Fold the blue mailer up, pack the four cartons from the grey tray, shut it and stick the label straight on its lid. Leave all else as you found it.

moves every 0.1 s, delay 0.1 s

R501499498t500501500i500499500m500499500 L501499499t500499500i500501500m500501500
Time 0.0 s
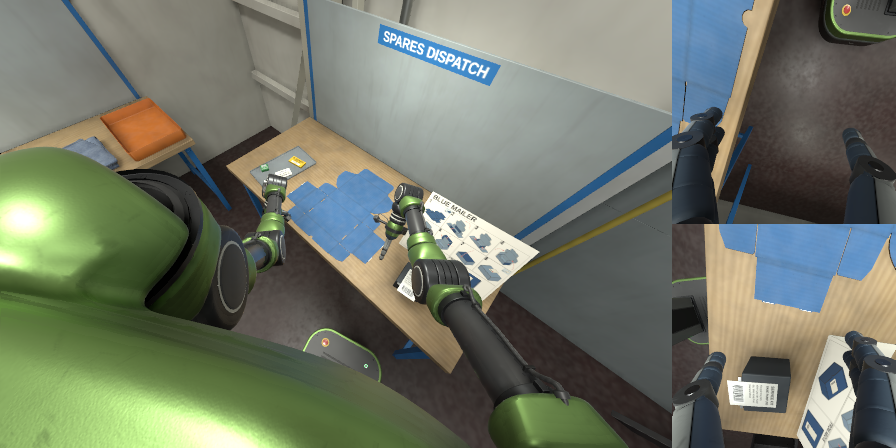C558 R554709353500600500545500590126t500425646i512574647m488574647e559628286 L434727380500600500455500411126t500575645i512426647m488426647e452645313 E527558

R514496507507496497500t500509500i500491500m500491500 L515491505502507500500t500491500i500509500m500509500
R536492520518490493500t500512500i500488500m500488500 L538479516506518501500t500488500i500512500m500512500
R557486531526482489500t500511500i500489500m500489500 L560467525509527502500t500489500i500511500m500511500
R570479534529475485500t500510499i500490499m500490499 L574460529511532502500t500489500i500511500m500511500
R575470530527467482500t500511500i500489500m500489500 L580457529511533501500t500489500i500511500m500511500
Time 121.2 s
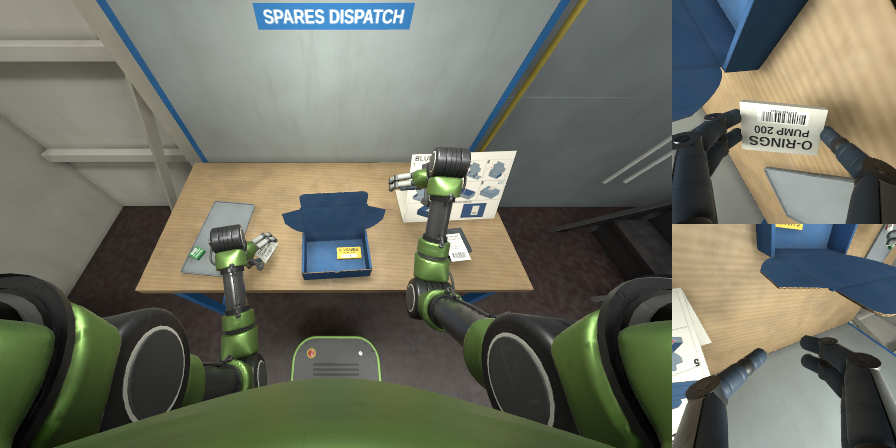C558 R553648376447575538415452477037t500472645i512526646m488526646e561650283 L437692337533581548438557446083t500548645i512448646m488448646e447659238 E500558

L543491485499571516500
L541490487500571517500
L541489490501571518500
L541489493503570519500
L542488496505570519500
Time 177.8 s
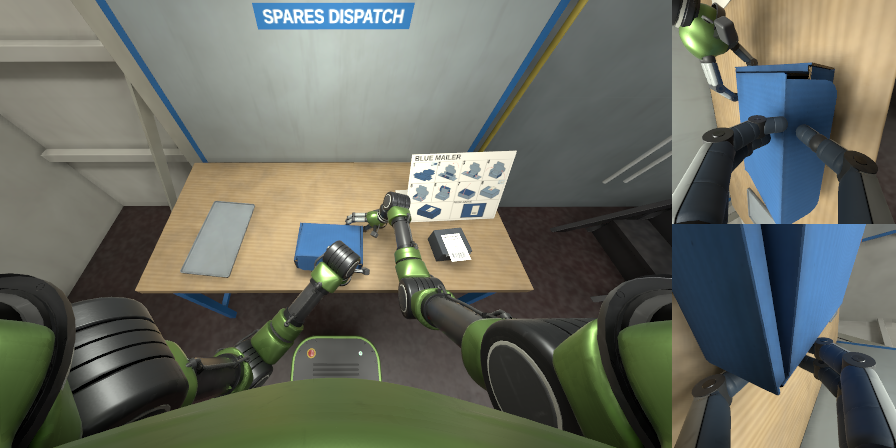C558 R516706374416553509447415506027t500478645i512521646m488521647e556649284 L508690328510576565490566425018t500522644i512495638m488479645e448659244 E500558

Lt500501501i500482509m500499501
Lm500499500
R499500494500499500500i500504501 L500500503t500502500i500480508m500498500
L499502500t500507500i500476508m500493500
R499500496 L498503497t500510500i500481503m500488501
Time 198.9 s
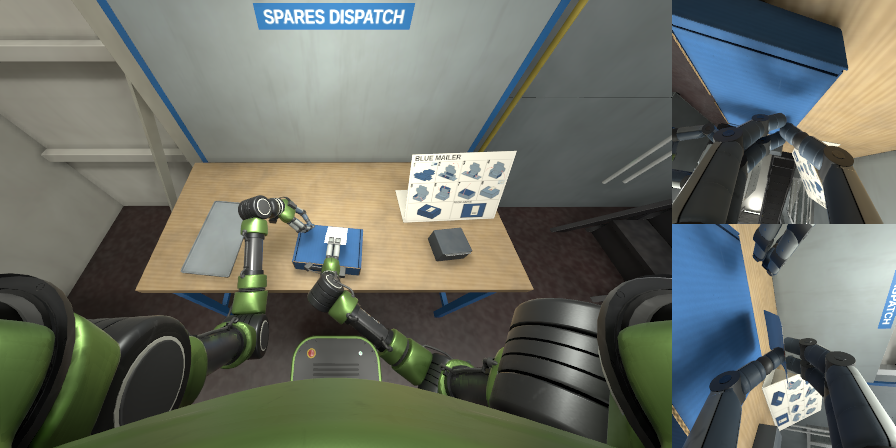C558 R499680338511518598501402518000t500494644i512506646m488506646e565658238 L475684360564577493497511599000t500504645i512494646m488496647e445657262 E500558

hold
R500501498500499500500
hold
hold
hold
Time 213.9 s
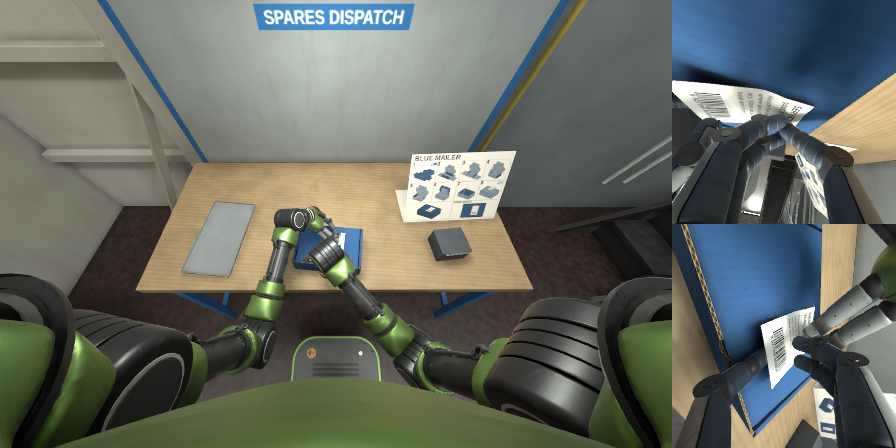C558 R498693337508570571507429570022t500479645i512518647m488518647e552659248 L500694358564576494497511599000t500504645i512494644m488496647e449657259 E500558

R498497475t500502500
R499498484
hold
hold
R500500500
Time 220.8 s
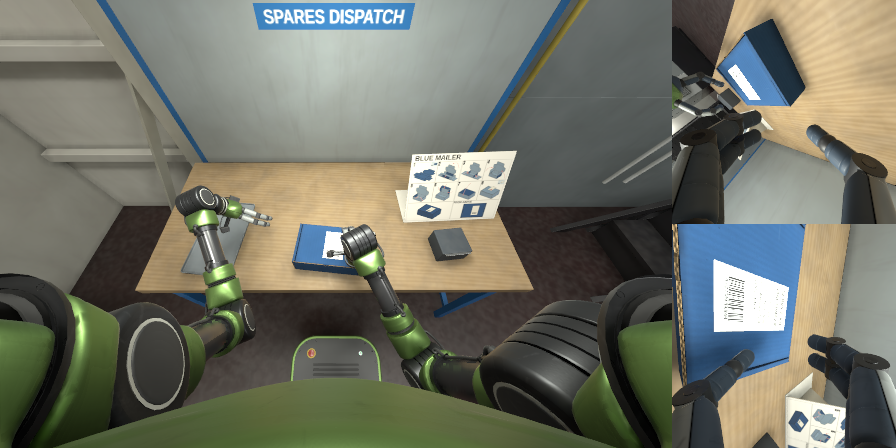C558 R515681343487569572484427567057t500460645i512534647m488534647e557659242 L435673360574567511443553563051t500535646i512467647m488467647e435655268 E500558

R581481509510471496500
R581481509510472496500
R577481509509473496500
R557486506507481497500
R533492504504489498500
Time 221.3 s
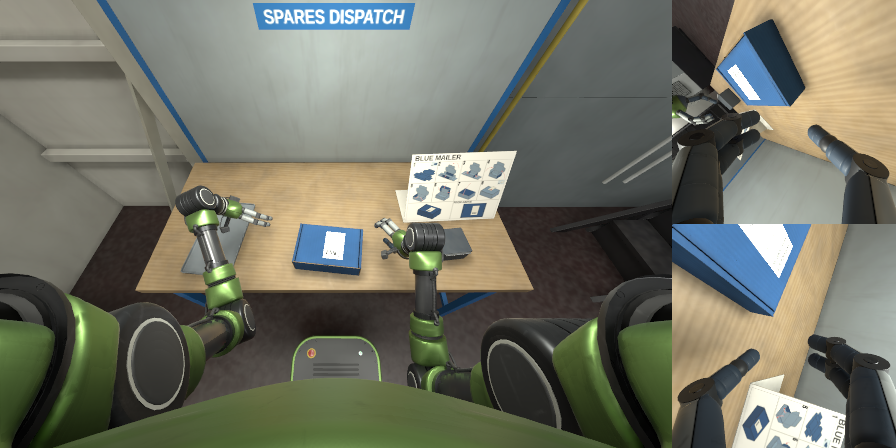C558 R545674347460560569459421545053t500464646i512534647m488534647e557659237 L435674360574567511443553563052t500535646i512466647m488466647e436655268 E500558

R514497501
R504498500
hold
hold
hold
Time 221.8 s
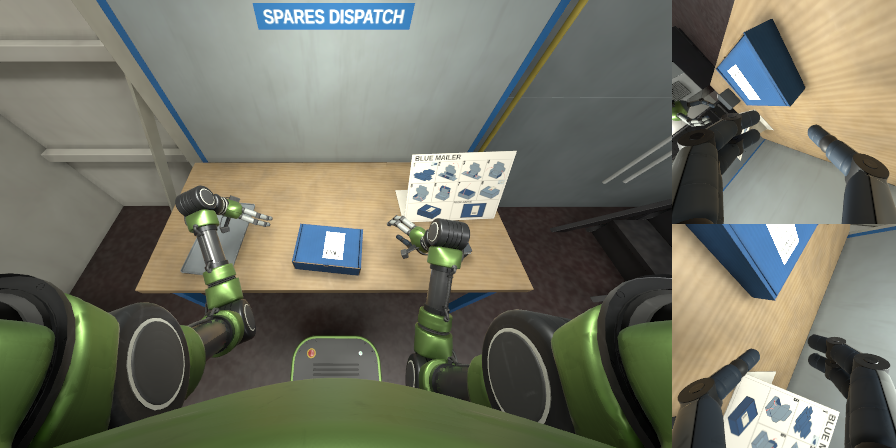C558 R553672348454559567453420538053t500464646i512534647m488534647e556659239 L435673360574567511443553563052t500535646i512466647m488466647e436655268 E500558

hold
hold
hold
hold
hold
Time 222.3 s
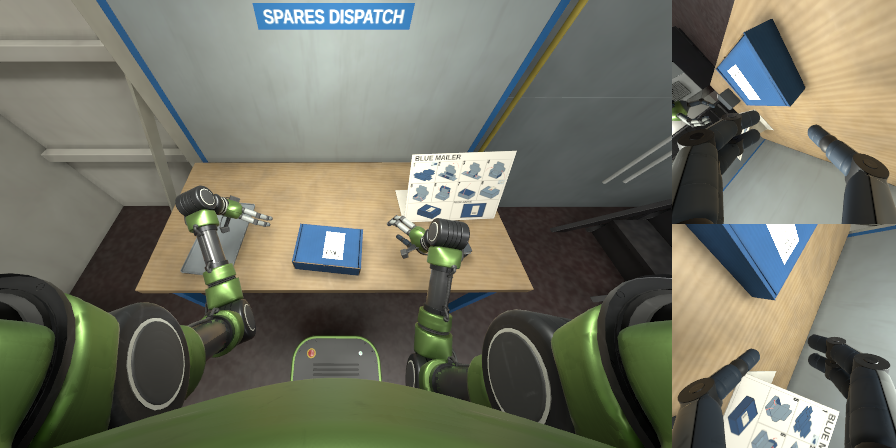C558 R553672348455559567453420538053t500464646i512534647m488534647e556659239 L435674360574567511443553563052t500535646i512466647m488466647e435655268 E500558

hold
hold
hold
hold
hold
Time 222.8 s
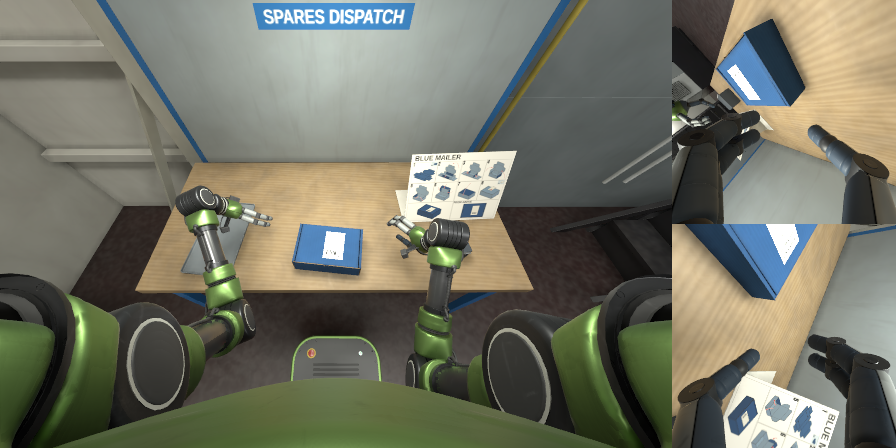C558 R553672348455559567453420538053t500464646i512534647m488534647e556659239 L435674360574567511443553563052t500535646i512466647m488466647e436655268 E500558

done
